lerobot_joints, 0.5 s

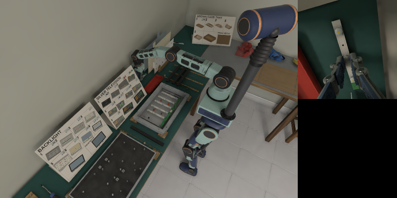R joints 4 82 3 38 -13 60 -87, 712 -69 26, 0 -14 -99, 100 1 0, 14. Torso joints 445. Base. Camera -35 966 1226, 34 -55 -76, -84 -54 0
{"j1.pos": 3.6, "j2.pos": 82.0, "j3.pos": 3.2, "j4.pos": 37.8, "j5.pos": -12.8, "j6.pos": 60.3, "j7.pos": -87.4, "grip.pos": 10, "t1.pos": 445.3, "forward.pos": 0.0, "left.pos": 0.0, "turn_left.pos": 0.0}

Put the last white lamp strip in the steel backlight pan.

{"j1.pos": 4.0, "j2.pos": 74.5, "j3.pos": 3.3, "j4.pos": 41.3, "j5.pos": -11.4, "j6.pos": 62.3, "j7.pos": -83.3, "grip.pos": 0, "t1.pos": 445.3, "forward.pos": -0.1, "left.pos": 0.2, "turn_left.pos": 0.0}
